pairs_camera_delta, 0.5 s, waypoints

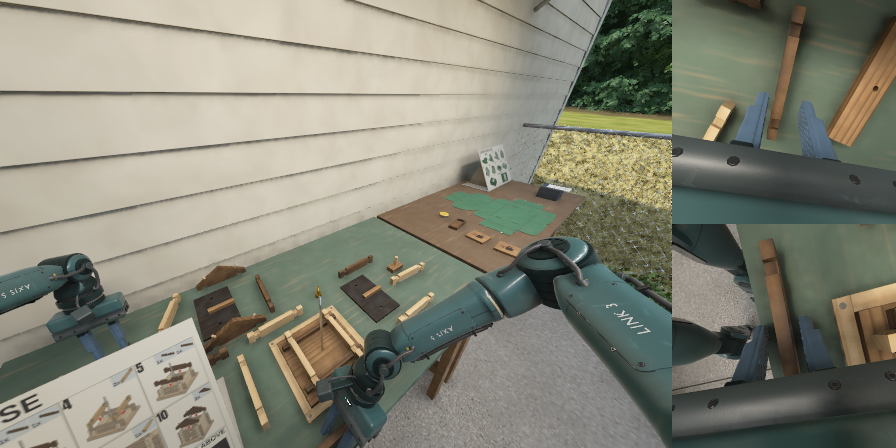R -6 416 433, -42 89 17, -57 -40 72, 32. L -527 292 525, 15 94 30, -81 29 -51, 32. Base. Head -7 30. Camera 601, 0 -87 -50

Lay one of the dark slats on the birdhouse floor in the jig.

R: position x=+0 y=+3 z=+2 rotation rx=+0.2 ry=+0.0 rz=+0.0 | L: position x=-1 y=+1 z=+0 | base forward=+0 left=+0 turn_left=+0.0
